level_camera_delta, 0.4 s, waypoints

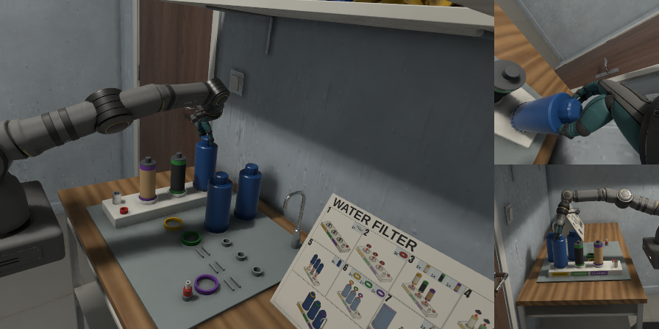R -88 379 1073, 21 97 12, -48 0 88, 52, tips 12 7 105, 20 72 106, 5 72 105. Base. Camera 608, 5 39 92, 99 -12 0

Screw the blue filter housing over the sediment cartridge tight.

R499502498496500507500t500500500i500500500m500501500 B500500500
